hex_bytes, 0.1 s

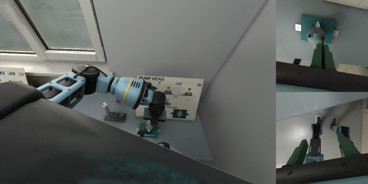R -11 593 100, 0 100 1, 100 0 -7, 70. L 87 591 290, 1 100 1, 99 -1 -14, 4. Base. Head 22 48. Camera 721, 0 74 67, 100 0 0

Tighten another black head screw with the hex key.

8008008008008008005D78067EE8017FE802AD0FFF800800800800800
